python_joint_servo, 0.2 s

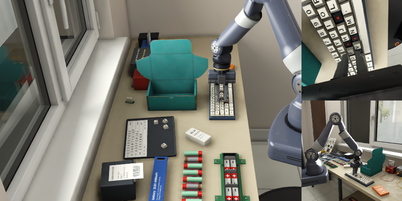R joints 18 41 101 13 47 41, 425 -76 44, -8 20 -98, -93 -37 0, 19. Torso joints 452. Base. Camera -133 1373 1057, 45 -71 -54, -87 -48 -9
arm.servo_j([0.306, 0.707, 1.758, 0.227, 0.825, 0.716])
arm.gripper.move(0.019)
torso.move(0.452)
base.move(0.000, 0.000, 0.000)

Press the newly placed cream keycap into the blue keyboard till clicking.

arm.servo_j([0.305, 0.705, 1.759, 0.227, 0.827, 0.718])
